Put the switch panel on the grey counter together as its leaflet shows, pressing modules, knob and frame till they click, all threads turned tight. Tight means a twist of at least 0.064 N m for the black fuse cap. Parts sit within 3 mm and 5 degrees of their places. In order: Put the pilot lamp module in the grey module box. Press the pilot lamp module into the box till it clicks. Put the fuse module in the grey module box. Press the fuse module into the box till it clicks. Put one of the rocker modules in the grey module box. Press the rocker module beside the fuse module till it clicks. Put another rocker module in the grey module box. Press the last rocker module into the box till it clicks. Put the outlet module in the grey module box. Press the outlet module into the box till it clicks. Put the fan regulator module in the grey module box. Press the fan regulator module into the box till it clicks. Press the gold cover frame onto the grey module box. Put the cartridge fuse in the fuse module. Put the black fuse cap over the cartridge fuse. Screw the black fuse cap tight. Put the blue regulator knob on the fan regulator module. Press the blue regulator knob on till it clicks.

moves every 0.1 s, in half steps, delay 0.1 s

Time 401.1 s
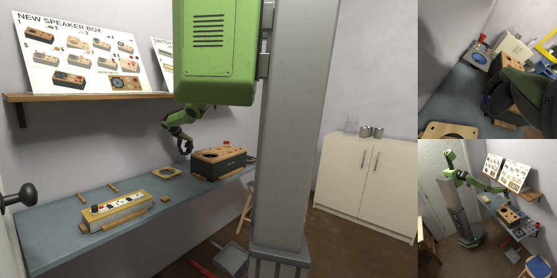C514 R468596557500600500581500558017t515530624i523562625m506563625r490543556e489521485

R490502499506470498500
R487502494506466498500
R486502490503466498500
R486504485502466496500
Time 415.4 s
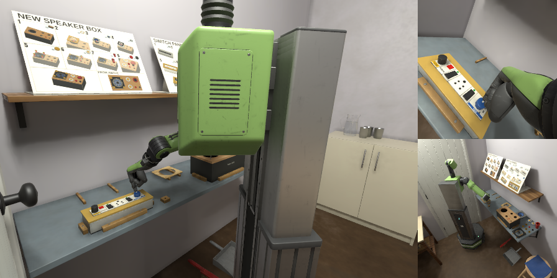C514 R428601456494600499411495544000t521544580i516552626m507543575r490540566e511535490

R488434490498496509500i501497499
R479436476496494511500i501496499
R472448473494494511500
R473462479496496511500
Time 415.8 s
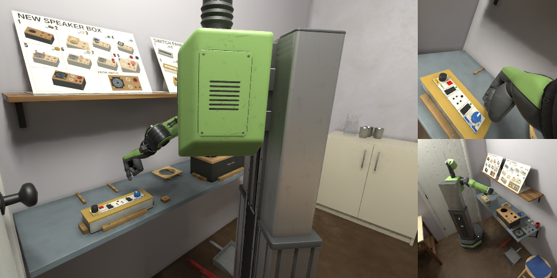C514 R424589453488599497410490542000t521544580i517549625m507543575r490540566e501522498

R481476485497496507500
hold
hold
R498500498500500500500
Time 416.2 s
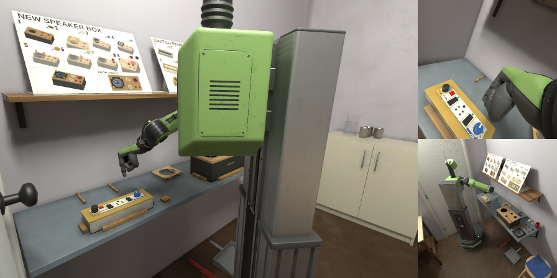C514 R421584451483598494409487540000t521544580i517548625m507543575r490540566e497518499

hold
R500500500t500501502i499503501
Rt499498518i499517504m499501511r500499505
Rt497481538i500534504m498510531r499501524
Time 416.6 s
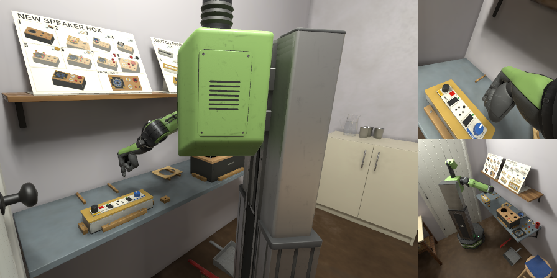C514 R421584451483598494409487540000t521544586i517554626m506543578r490540568e497519499

Rt495458540i502543501m498538546r498527549
Rt496449522i504536497m498559536r498555548
Ri504526495m500543517r499562525
Rt499482498m500524501r500535505
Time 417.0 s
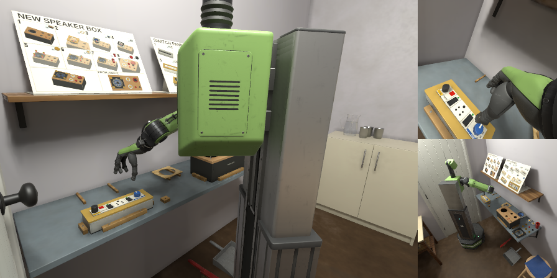C514 R421584451483598494409487540080t516499625i519597627m504590626r488579623e497519499

Rm500510499r500516498
Rr500507499
hold
hold
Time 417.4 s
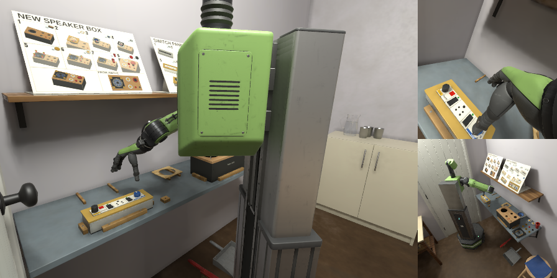C514 R421584451483598494409487540096t515488623i521605624m504606625r488606622e497519499

hold
hold
hold
hold
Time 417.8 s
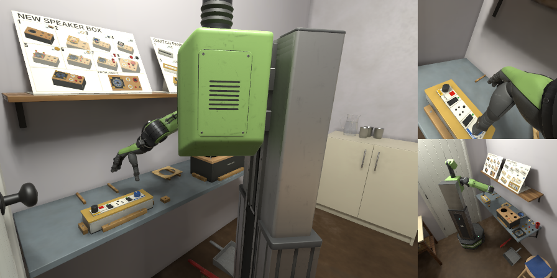C514 R421584451483598494409487540096t515488623i521605624m504606625r488607622e497519499

hold
hold
hold
hold
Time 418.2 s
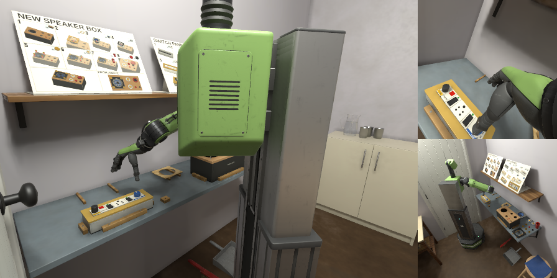C514 R421584451483598494409487540096t515488623i521605624m504606625r488607622e497519499

done
